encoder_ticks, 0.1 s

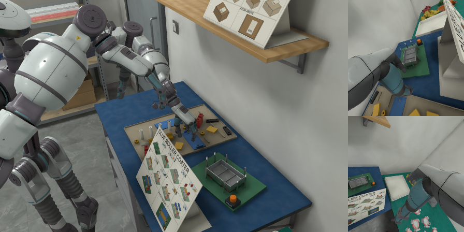R joints 105 38 -59 109 70 -106 61, 636 -105 646, 0 1 -100, 100 0 0, 119, tips 21 -14 152, 30 130 154, 6 130 155. L joints 88 75 -103 118 43 -41 56, 596 342 162, 3 -4 -100, -98 17 -4, 35, tips 21 -18 154, 22 -92 155, 8 -54 93. Torso joints 560. Base. Camera 1058 -808 1118, -34 76 -56, 92 38 -6
3247,2485,1372,3285,2850,838,2745,119,21,-14,152,30,130,154,6,130,155,3051,2897,871,3389,2541,1579,2684,35,21,-18,154,22,-92,155,8,-54,93,560,0,0,2048

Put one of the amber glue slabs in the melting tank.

3247,2485,1371,3284,2849,837,2744,119,21,-14,152,30,130,154,6,130,155,3059,2923,857,3393,2602,1630,2566,27,21,-23,153,21,-89,155,8,-54,94,559,0,0,2048
